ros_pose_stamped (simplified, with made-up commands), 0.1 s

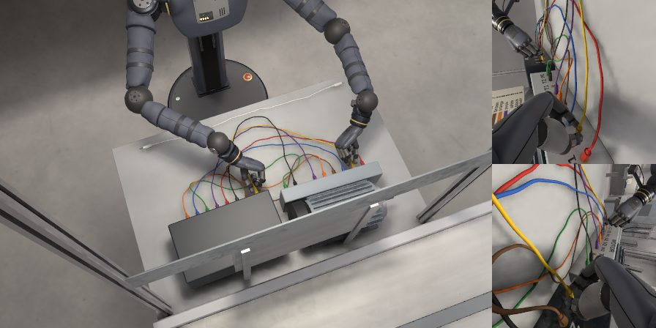R 739 -56 55, 75 -11 -66, 2 99 -14, 2, tips 13 34 124, 16 57 126, 7 44 67, -10 41 60, -22 41 54. L 759 295 56, 75 8 -66, 2 99 14, 1, tips 12 -35 125, 16 -58 126, 7 -44 67, -10 -42 60, -21 -40 54. Base. Camera 1278 -254 1688, -36 11 -93, 33 94 -2
right_pose: {position: {x: 0.7394, y: -0.0564, z: 0.0552}, orientation: {x: -0.020, y: 0.910, z: -0.067, w: 0.410}}
right_gripper: {position: 0.0016}
right_thumb: {thumb_x: 0.0130, thumb_y: 0.0341, thumb_z: 0.1244}
right_index: {index_x: 0.0163, index_y: 0.0571, index_z: 0.1257}
right_middle: {middle_x: 0.0068, middle_y: 0.0442, middle_z: 0.0673}
right_ring: {ring_x: -0.0099, ring_y: 0.0413, ring_z: 0.0598}
right_little: {little_x: -0.0218, little_y: 0.0406, little_z: 0.0542}
left_pose: {position: {x: 0.7587, y: 0.2950, z: 0.0562}, orientation: {x: 0.038, y: 0.910, z: 0.059, w: 0.408}}
left_gripper: {position: 0.0010}
left_thumb: {thumb_x: 0.0124, thumb_y: -0.0347, thumb_z: 0.1249}
left_index: {index_x: 0.0158, index_y: -0.0576, index_z: 0.1257}
left_middle: {middle_x: 0.0065, middle_y: -0.0439, middle_z: 0.0666}
left_ring: {ring_x: -0.0101, ring_y: -0.0419, ring_z: 0.0597}
left_little: {little_x: -0.0214, little_y: -0.0404, little_z: 0.0537}
base: {forward: 0.0000, left: 0.0000, turn_left: 0.000}

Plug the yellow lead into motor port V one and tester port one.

right_pose: {position: {x: 0.7411, y: -0.0565, z: 0.0563}, orientation: {x: -0.020, y: 0.909, z: -0.067, w: 0.410}}
right_gripper: {position: 0.0000}
right_thumb: {thumb_x: 0.0147, thumb_y: 0.0406, thumb_z: 0.1226}
right_index: {index_x: 0.0171, index_y: 0.0510, index_z: 0.1237}
right_middle: {middle_x: 0.0068, middle_y: 0.0442, middle_z: 0.0675}
right_ring: {ring_x: -0.0100, ring_y: 0.0412, ring_z: 0.0598}
right_little: {little_x: -0.0215, little_y: 0.0407, little_z: 0.0542}
left_pose: {position: {x: 0.7611, y: 0.2949, z: 0.0570}, orientation: {x: 0.038, y: 0.910, z: 0.059, w: 0.409}}
left_gripper: {position: 0.0000}
left_thumb: {thumb_x: 0.0134, thumb_y: -0.0409, thumb_z: 0.1234}
left_index: {index_x: 0.0175, index_y: -0.0508, index_z: 0.1238}
left_middle: {middle_x: 0.0065, middle_y: -0.0442, middle_z: 0.0660}
left_ring: {ring_x: -0.0101, ring_y: -0.0420, ring_z: 0.0599}
left_little: {little_x: -0.0211, little_y: -0.0404, little_z: 0.0534}
base: {forward: -0.0001, left: 0.0000, turn_left: 0.000}
